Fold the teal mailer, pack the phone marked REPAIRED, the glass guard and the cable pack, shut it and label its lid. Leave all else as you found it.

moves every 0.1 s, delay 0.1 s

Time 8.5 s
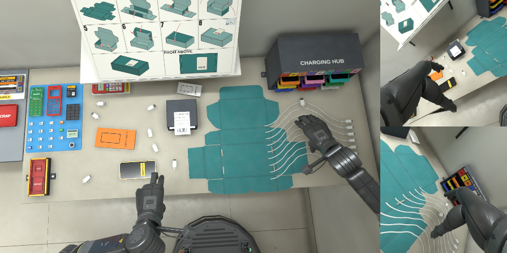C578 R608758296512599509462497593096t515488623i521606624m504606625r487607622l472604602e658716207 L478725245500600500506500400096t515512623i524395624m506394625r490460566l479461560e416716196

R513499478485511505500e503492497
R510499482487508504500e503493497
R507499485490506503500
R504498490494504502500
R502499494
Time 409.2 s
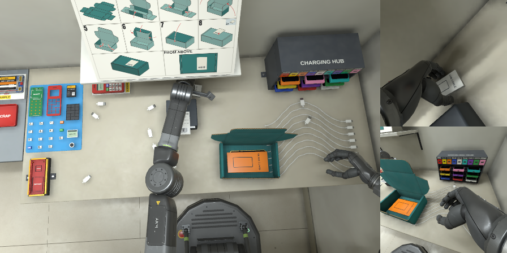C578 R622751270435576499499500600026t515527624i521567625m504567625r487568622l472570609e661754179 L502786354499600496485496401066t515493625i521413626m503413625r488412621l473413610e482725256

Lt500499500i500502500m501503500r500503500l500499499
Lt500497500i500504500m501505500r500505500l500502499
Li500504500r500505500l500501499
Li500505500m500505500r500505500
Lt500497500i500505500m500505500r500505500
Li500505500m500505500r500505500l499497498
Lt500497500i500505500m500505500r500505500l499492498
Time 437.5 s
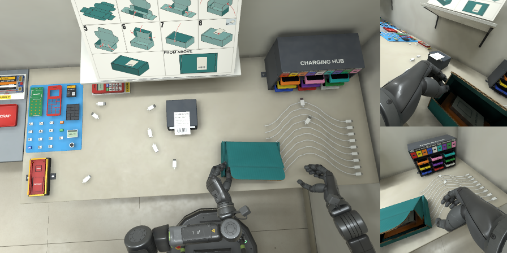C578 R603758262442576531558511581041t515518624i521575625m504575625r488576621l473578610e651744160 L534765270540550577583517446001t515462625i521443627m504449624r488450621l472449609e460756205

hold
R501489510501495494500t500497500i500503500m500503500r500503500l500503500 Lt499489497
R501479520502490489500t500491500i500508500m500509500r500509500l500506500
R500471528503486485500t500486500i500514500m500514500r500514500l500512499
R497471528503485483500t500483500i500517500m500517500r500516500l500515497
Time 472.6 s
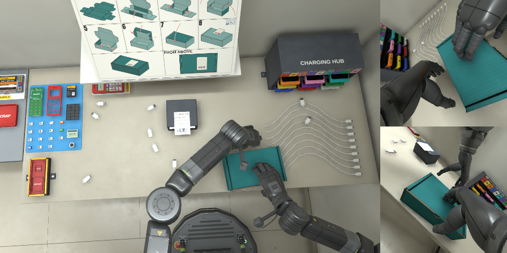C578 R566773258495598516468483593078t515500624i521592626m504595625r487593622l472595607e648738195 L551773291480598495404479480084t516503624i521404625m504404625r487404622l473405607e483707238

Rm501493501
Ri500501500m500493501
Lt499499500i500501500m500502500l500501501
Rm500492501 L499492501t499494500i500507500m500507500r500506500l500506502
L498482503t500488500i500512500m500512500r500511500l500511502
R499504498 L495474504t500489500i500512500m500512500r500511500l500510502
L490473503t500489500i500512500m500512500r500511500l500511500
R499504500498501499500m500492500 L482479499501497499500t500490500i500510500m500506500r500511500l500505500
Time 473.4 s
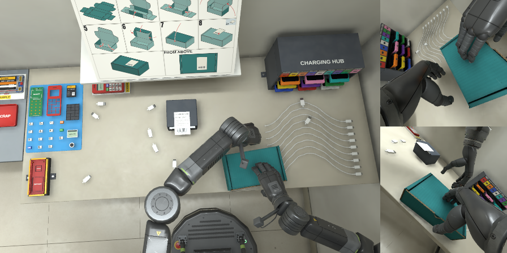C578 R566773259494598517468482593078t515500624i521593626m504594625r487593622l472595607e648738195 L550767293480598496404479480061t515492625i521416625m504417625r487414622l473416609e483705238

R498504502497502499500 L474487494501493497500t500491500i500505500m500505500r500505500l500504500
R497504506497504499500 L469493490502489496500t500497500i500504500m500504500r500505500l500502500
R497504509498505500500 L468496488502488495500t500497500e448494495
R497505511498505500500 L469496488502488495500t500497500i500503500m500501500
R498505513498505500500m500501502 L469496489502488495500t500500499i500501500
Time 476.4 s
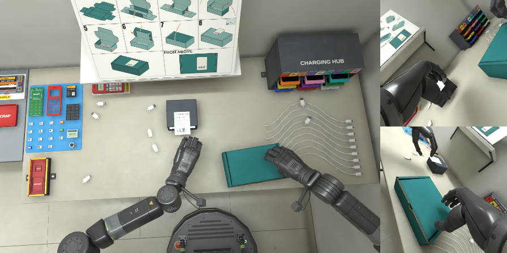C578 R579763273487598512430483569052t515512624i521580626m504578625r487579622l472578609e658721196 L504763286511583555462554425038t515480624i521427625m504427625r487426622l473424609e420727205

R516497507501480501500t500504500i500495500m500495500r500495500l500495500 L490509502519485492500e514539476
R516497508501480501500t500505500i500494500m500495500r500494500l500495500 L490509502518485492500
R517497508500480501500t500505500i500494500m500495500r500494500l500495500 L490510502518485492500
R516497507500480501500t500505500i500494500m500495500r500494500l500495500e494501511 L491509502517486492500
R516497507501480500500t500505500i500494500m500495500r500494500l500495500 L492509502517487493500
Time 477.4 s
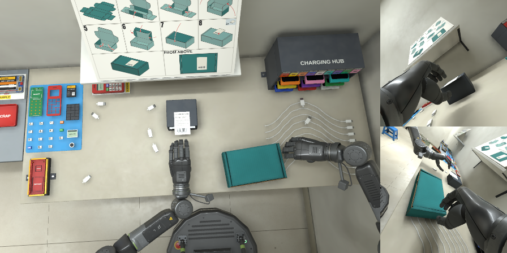C578 R593761280479598503404479518022t515526625i521562626m504562625r487562622l472562609e653720205 L496769290497547588501588453038t515480624i521427625m504427625r487426622l473424609e435754189

Rt500506500i500494500m500495500r500494500l501494500
Rt500506500i500493500m500495500r500494500l500494500
Rt500506500i500493500m500495500r500494499l500496500
Rt500506500i500494499m500495500
Rt500506500m500495500
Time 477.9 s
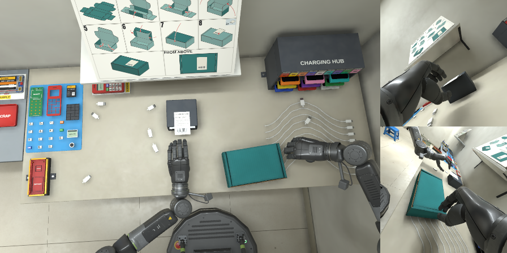C578 R593761280479598503404479518005t515534625i521553626m504555625r487553622l472553609e653720205 L495770290497547588501588453038t515480624i521427625m504427625r487426622l473424609e435754189

Rt500506500r500499500 L499499501t500498500i500503500m500502500r500503500l500503500
Rt500506500 L499499506501500500500t500496500i500505500m500504500r500506500l500505500
Rt500505498i500498499m500499499 L499500513502500500500i500505500m500504500l500505500
Rt501515494i499492497m500496498 L499500517502500500500t500496500m500504500e506498512
Rt502517493i499490496m500495498 L499500518502500500500t500499500m501500500l500502500e506497513
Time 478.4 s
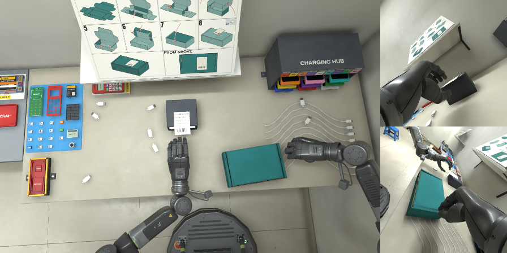C578 R593761280479598503404479518000t515541625i521551625m504550625r487551621l472553609e653720205 L495770293497546589501589454030t515476624i521432625m504431625r488431622l473429609e436754190

Rt501507498i500495499m500498500 L499499518502500500500t500490498i500506498m500502499
Rt501502499i500497499m500500501 L499500518502500500500t500501500i500501500m500499500
Ri500497499m500500499 L499500518502500500500t500494499i500504499m500502500
Rt500502499i500498499m500500499 L498500517502500500500t500503501i500497501m500500501
L499499511t500497500i500501500
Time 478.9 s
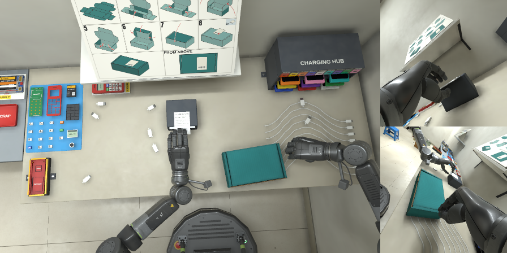C578 R593761280479598503404479518000t514540624i521549625m504549625r487551621l472553609e653720205 L495770302497543590501590457023t515471623i521435625m504432625r488432622l473430609e439753196

Lt500503501i500497501
hold
hold
Lt500496500i500505500m500505500r500506500l500505500
hold
Li500506500m500505500r500506500l500505500
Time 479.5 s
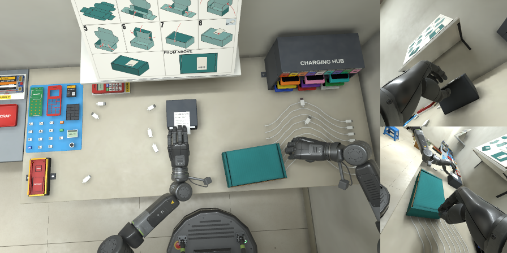C578 R593761280479598503404479518000t514539624i521548625m504549624r487551621l472553609e653720205 L495770304497543590501590457022t515472624i521435626m504434625r487435622l472433609e441753197

Ri500501500 Lt500496500i500506500m500505500r500506500l500505500
Li500506500m500505500r500506500l500505500
Lt499497500i500506500m500505500r500506500l500505500
Lt499496500i500506500m500505500r500506499l500505500
Li500506500m500505500r500506500l500505500
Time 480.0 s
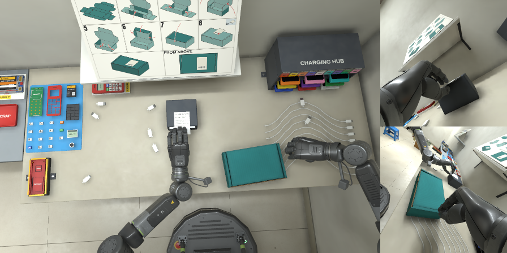C578 R593761280479598503404479518000t514539624i521548625m504549624r487551621l472553609e653720205 L495770304497543590501590457008t515466624i521444626m504442626r487444622l472440609e441753197

Rt501504498 Lt500496500i500505499m500506499l500505500
Lt500496500i500503499m500505500l500505500
Lt501498500i500504499m500501500r500503500l500505500
Rt500504499i500502500 Lt501493498i499506498m500501499r500505499l500506500
Lt502488496i499509497m500502498
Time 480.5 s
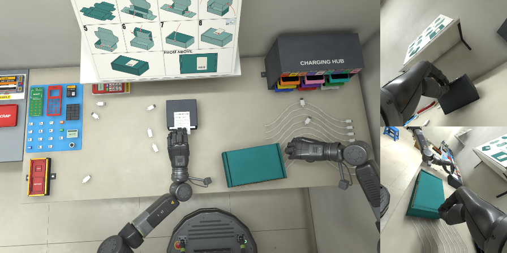C578 R593761280479598503404479518000t514539624i521548625m504549624r487551621l472553609e653720205 L495770304497543590501591458001t515463625i521448626m504447626r487449622l472448609e441753197

Ri501502500 Lt502486495i499510496m500503498
Lt502486495m500504498
Li499510496r501504498
Ri500502500
hold
Lt501487495
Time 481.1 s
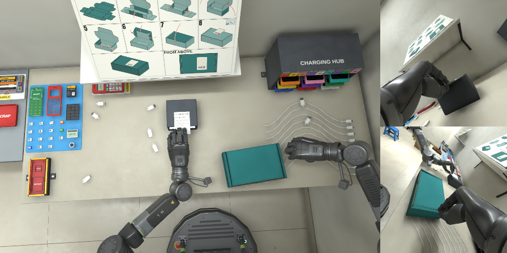C578 R593761280479598503404479518000t514539624i522548625m504549624r487551621l472553609e653720205 L495770304497542591501591458000t515461624i521449626m504448624r487451622l472452609e441753197

L499500499
L499497496
L499493493
L499485488
L500476482
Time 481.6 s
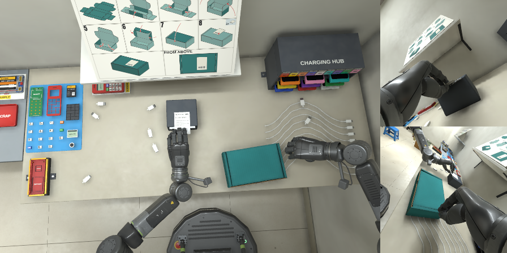C578 R593761280479598503404479518000t514539624i521548625m504549624r487551621l472553609e653720205 L495768303497543590501590457000t515460623i521449626m504448624r487451622l472452609e440753197

L500467474499500499500e481494490
L500464469497500499500
L500474476497500500500
L500488489
hold
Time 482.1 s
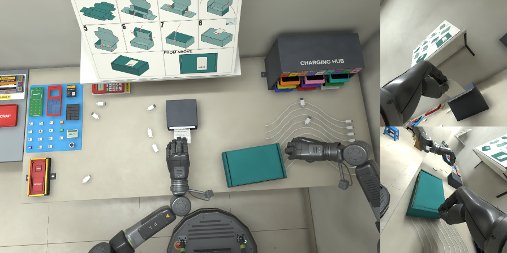C578 R593761280479598503404479518000t514539624i521548625m504549624r487551621l472553609e653720205 L495756292497546589501589454000t515460623i521450625m504448625r488454621l472452609e432750192

hold
Lt501489497
hold
Rt501503498 L505498497
L517495494
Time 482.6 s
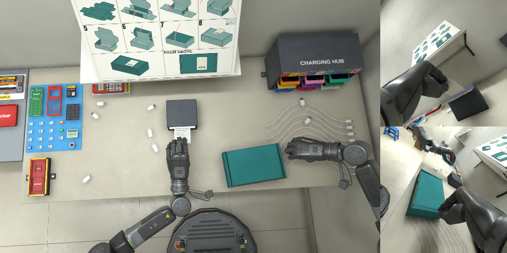C578 R593761280479598503404479518000t514539624i521548625m504549624r487551621l472553609e653720205 L495756292497546589501589455000t515460624i521449626m504448625r488454621l472452609e432750192

L529493491
L536492489499499500500
L540493488499498500500e531512509
L543493487499497500500e536513510
L546494486499497500500e541513510
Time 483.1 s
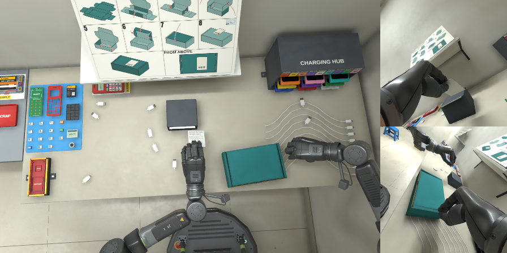C578 R593761280479598503404479518000t514539623i521548625m504549624r487551621l472553609e653720205 L510753288495546588502589454000t515460624i521449626m504448625r488454621l472452609e441755195

L547496486499497499500e544513508
L549498486499497499500
L549498486499497500500
L549499485499497500500
L549498485499497500500e550504502
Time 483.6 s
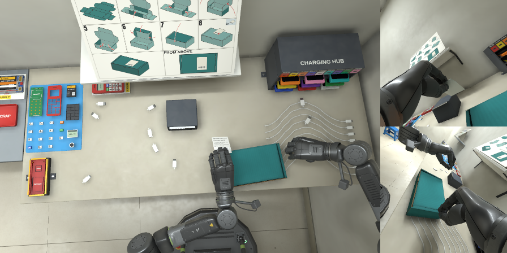C578 R594761280479598503404479518000t514539623i521548625m504549624r487551621l472553609e653720205 L533752282491548587505588452000t515460624i521449626m504448625r488454621l472452609e463761198

L547500485499497500500e549501502
L546501485499497500500e545495507
L543502485499498500500e540489513
L541502486499498499500e537484518
R497499500t501504499 L537504486e534482517
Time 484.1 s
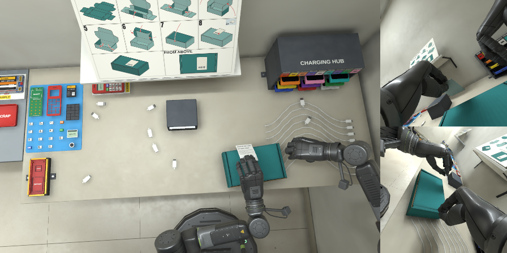C578 R594761280479598503404479518000t514539623i521548625m504549624r487551621l472553609e653720205 L556753275487549586507587451000t515460624i521449626m504448625r488454621l472452609e485760201

R494500501 L534504487499499500500e532481516
R491499502 L525506489499500500500e524485511
R490500502 L513510493498500500500
R490499502 L503514496497500499500
R490500502 L499514496495500499500
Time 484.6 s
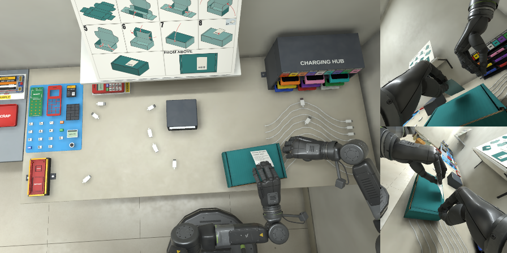C578 R591761281479598503404479518000t514539623i521548625m504549624r487551621l472553609e652720207 L568757271486551585508586450000t515460624i521449626m504448625r488454621l472452609e497753207

R490500502 L499512496494500499500
R490500502 L500511495493500499500e501500499
R490500502 L500510494493500499500e501498502
R490500502 L500508494493500499500e500497504
R490500502 L499506495493500499500e500498502
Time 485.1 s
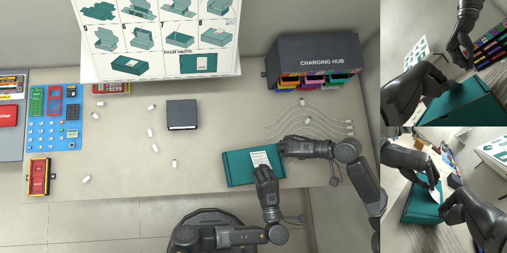C578 R586762282479598503404479518000t514539623i521548625m504549624r487551621l472553609e650722209 L569763268487559579510580441000t515460624i521449626m504448625r488454621l472452609e498754206

R490500502 L499505496493500499500
R492499502 L499504496495500499500
hold
hold
hold
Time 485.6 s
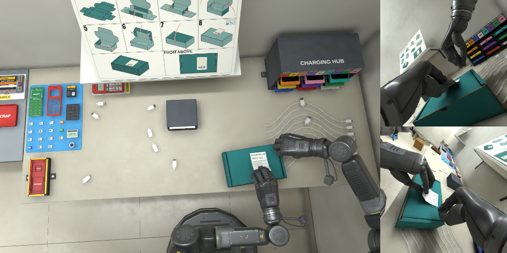C578 R583762283479598503404479518000t514539623i521548625m504549624r487551621l472553609e648722211 L569766267488566574511575435000t515460624i521449626m504448625r488454621l472452609e498754205

R480505495
R462512492
R456517490
R467516493
R482517496
R492517498
